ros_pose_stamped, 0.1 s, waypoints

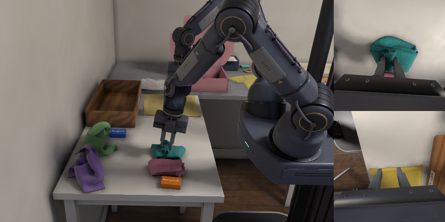R 400 -211 910, 0 0 -100, 100 -1 0, 36. L 457 48 807, 13 -1 -99, -98 14 -13, 19. Base. Camera 489 971 1371, -3 -91 -42, -100 2 3
right_pose: {position: {x: 0.3995, y: -0.2112, z: 0.9101}, orientation: {x: 0.711, y: 0.704, z: 0.001, w: 0.001}}
right_gripper: {position: 0.0360}
left_pose: {position: {x: 0.4575, y: 0.0477, z: 0.8073}, orientation: {x: -0.654, y: 0.754, z: -0.048, w: 0.045}}
left_gripper: {position: 0.0187}
base: {forward: 0.0000, left: 0.0000, turn_left: 0.000}

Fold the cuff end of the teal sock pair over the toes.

right_pose: {position: {x: 0.3995, y: -0.2112, z: 0.9101}, orientation: {x: 0.712, y: 0.702, z: 0.001, w: 0.003}}
left_pose: {position: {x: 0.4542, y: 0.0486, z: 0.8067}, orientation: {x: -0.651, y: 0.758, z: -0.026, w: 0.024}}
left_gripper: {position: 0.0357}
base: {forward: -0.0002, left: -0.0002, turn_left: 0.000}
